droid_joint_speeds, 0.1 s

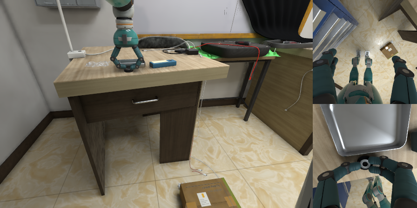R joints 111 18 113 64 93 80 -101, 589 -469 8, 1 0 -100, -74 -67 -1, 15, tips 0 -17 129, 12 15 130, -12 15 130. L joints 128 38 -68 87 -76 101 -10, 480 -22 249, 0 0 -100, 0 -100 0, 126, tips 0 75 145, 12 -74 147, -12 -74 147. Torso joints 379. Camera 149 -72 177, 52 -69 -50, -80 -60 0

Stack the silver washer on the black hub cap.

[0.00, 0.00, 0.00, 0.00, 0.00, 0.00, 0.00, 0.84, 0.000, -0.016, 0.001, 0.000, 0.015, 0.001, 0.000, 0.015, 0.001, 0.00, 0.00, 0.00, 0.00, 0.00, 0.00, 0.00, 0.00, 0.000, 0.000, 0.000, 0.000, 0.000, 0.000, 0.000, 0.000, 0.000, 0.000]
